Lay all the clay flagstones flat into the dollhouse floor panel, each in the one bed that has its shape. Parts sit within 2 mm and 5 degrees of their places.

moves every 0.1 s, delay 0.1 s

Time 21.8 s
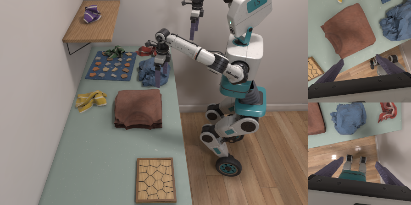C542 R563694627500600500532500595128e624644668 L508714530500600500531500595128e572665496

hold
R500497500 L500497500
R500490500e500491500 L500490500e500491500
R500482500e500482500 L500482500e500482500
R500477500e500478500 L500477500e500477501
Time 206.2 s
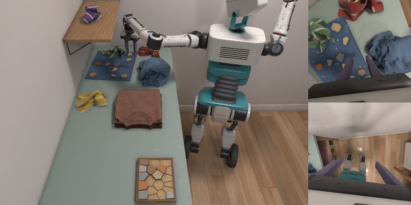C542 R650679678500600500597500477128e697629622 L456741642500600500596500471049e498682580

L490512498500462500500
L491512497500462500500
L491512497500461500500
L491512497500461501500
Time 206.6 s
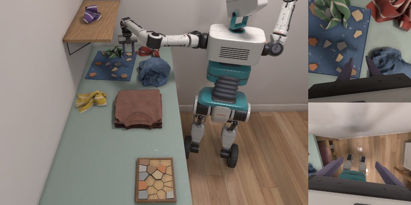C542 R650679678500600500597500477128e697629622 L451747641501600501596499529049e497681582

L492511497500461501500
L492511496500461500500
L492511496500462500500
L493511496500462500500
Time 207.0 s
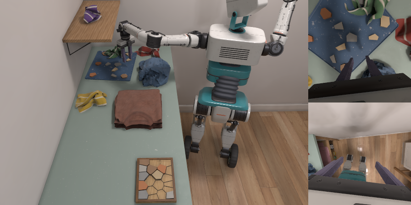C542 R650679678500600500597500477128e697629622 L448752640500600500563500578049e497681583

L493510496500461500500
L492510496500461500500
L493510495500461500500e498503502
L493509494500461500500
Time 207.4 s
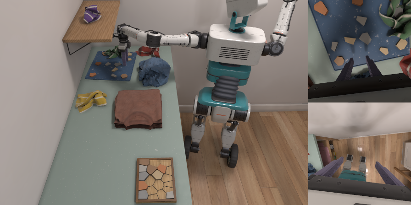C542 R650679678500600500597500477128e697629622 L444756638500600500509500600049e496680584

L493508494500462500500
L493508494500462500500
L493507494500461500500
L492507492500461500500
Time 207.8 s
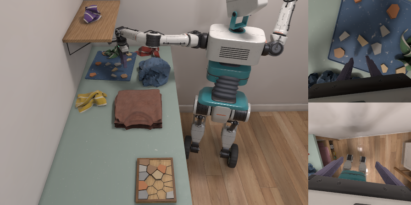C542 R650679678500600500597500477128e697629622 L441760635500600500452500588049e496681585

L492506492500462500500
L492505492500462501500
L492504491500461501500
L491503490500461500500
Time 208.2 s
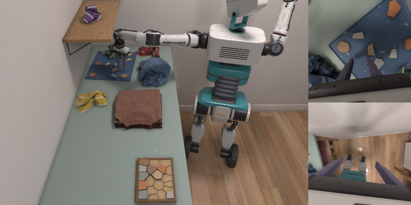C542 R650679678500600500597500477128e697629622 L438763632500600500412500547049e496680586

L491502489500461500500
L491501489500461500500
L489499487500462500500
L489498487500462500500
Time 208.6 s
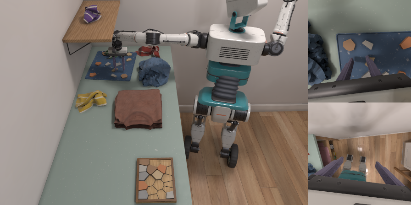C542 R650679678500600500597500477128e697629622 L434763627500600500401500489049e495679587

L488497485500463500500
L487495484500465500500
L486494483500470500500
L486495484499476501500
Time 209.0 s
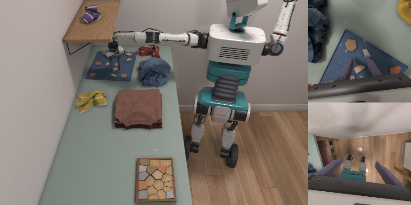C542 R650679678500600500597500477128e697629622 L428762620501600501421501439049e495679589

L489500487499486501500
L492505490500495500500
L496505495500499500500
hold
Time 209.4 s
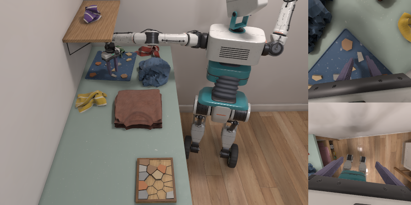C542 R650679678500600500597500477128e697629622 L424762615500600500433501426049e494681590

hold
hold
L499500500
hold
L499503500
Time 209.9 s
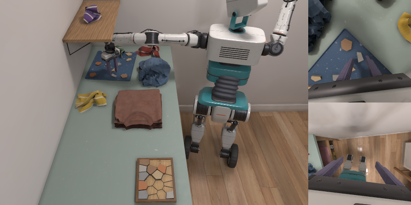C542 R650679678500600500597500477128e697629622 L424762615500600500433500426049e494681591

L497508500500501500500
L496511499
L497511499
L499508500500500500460
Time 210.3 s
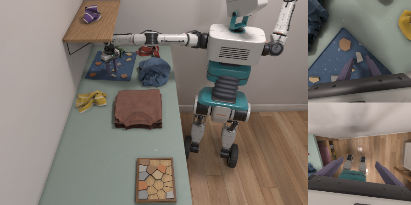C542 R650679678500600500597500477128e697629622 L423765615500600500432500426049e493683592

L500504500500500500460
L500501500500500500460
hold
L500500500500500500470
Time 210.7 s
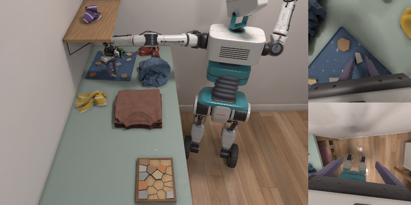C542 R650679678500600500597500477128e697629622 L423767615500600500432500426030e493685592

hold
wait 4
L500499499
hold
L500500499
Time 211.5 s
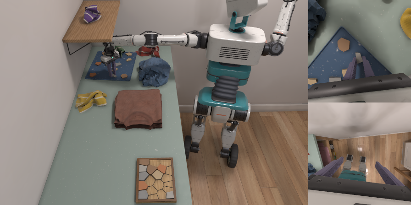C542 R650679678500600500597500477128e697629622 L423767614500600500432500426023e493685592

hold
hold
L504494500500503500500
L509488500500507500500
L516491502500516500500
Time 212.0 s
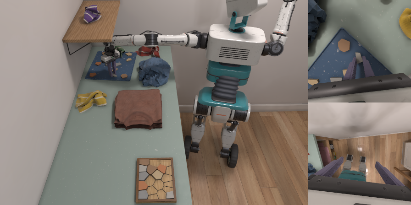C542 R650679678500600500597500477128e697629622 L424766614500600500430500429023e493684591

L520497505500526500500
L522499508500533500500
L522497511500537499500
L522494513500538499500
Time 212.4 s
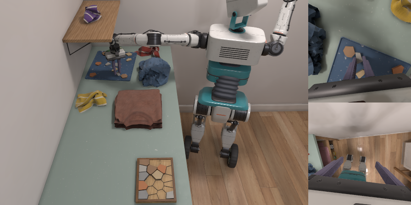C542 R650679678500600500597500477128e697629622 L432764617499600500407499463023e497679584

L520492515500538499500
L519491516500538499500
L518490516500538499500
L517488517500538500500
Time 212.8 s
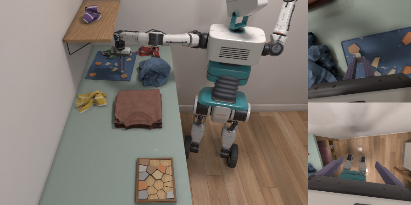C542 R650679678500600500597500477128e697629622 L441760623499600500402500520023e500677580

L516486517500538500500
L516485517500538499500
L515484517500538499500
L514484517500538499500
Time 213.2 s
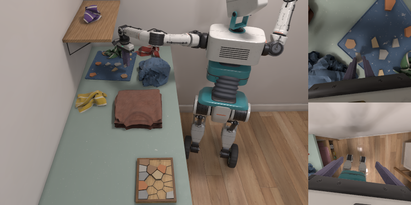C542 R650679678500600500597500477128e697629622 L448754631499600500429500571023e501676578

L514483516500538500500
L513482515500538500500
L512482514500538499500
L512482513500538499500
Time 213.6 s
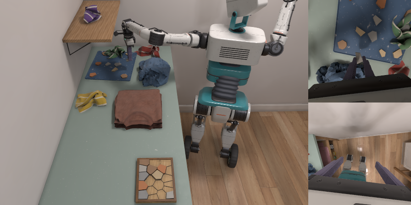C542 R650679678500600500597500477128e697629622 L454746638499600500480500598023e501675578

L512482512500538500500
L512482509500538500500
L511482506500538500500
L511484503500537500500
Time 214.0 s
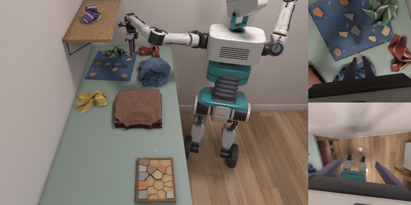C542 R650679678500600500597500477128e697629622 L459738642499600500537500593023e501675579

L510485500500534500500
L509487495500529499500
L509490491499524499500
L508493488500517500500
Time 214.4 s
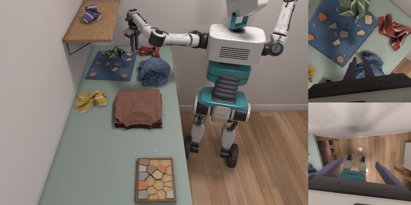C542 R650679678500600500597500477128e697629622 L463732641500600501576500565023e501675577

L506495488500509500500
L503497492500504500500
hold
hold
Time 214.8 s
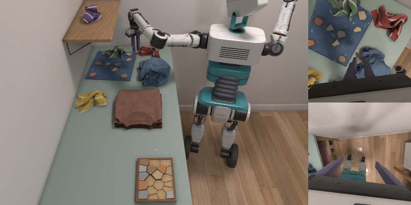C542 R650679678500600500597500477128e697629622 L465730637499600501584500554023e504675573

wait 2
B498500502
B495500509
B489500518
B483500528
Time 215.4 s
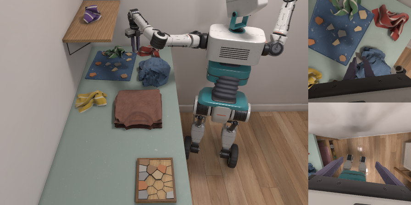C542 R649679677500600500598500478128e697629622 L465730635499600500583500555023e504675571

L500500498 B478499537
R499499499 L500500498 B473499546
B469498554
R499500499 B464498561
